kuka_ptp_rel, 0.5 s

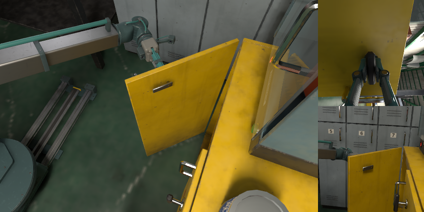R joints -55 76 222 238 -88 -99 14, 721 577 765, 72 -70 1, 0 0 100, 15. Torso joints 491. Camera 909 139 1428, -20 42 -89, 93 38 -3

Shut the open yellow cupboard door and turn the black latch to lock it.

PTP_REL {A1 6.41, A2 -1.17, A3 -34.4, A4 -34.8, A5 -6.53, A6 24.07, A7 2.06}
GRIP(0.0)
